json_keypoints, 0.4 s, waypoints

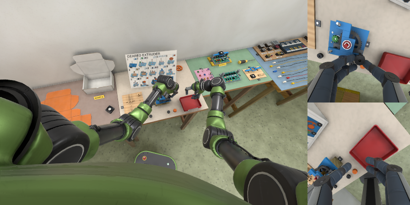R 625 -149 132, 5 21 -98, -22 -95 -21, 33, tips 0 -26 146, 12 24 147, -12 24 147. L 581 -3 118, -4 3 -100, 59 -81 -5, 13, tips 0 17 145, 12 -17 146, -12 -10 145. Base. Head 13 63. Camera 94 11 964, 44 10 -89, 22 -98 0
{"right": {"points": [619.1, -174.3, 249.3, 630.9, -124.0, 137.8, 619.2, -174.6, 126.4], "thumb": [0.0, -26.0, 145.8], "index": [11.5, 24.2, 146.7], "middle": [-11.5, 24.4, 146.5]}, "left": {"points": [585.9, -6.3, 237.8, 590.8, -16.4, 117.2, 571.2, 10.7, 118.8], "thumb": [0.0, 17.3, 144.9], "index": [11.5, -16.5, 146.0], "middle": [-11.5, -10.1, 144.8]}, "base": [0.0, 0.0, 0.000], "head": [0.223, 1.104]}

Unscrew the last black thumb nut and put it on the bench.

{"right": {"points": [619.9, -173.2, 249.1, 631.5, -123.3, 137.5, 620.0, -173.5, 126.3], "middle": [-11.5, 24.1, 146.4]}, "left": {"points": [588.8, -1.3, 236.3, 602.4, -9.3, 115.9, 569.8, 9.8, 116.9], "thumb": [0.0, 19.1, 144.6], "index": [11.5, -20.0, 146.3], "middle": [-11.5, -14.0, 144.9]}, "base": [0.1, 0.1, 0.001]}
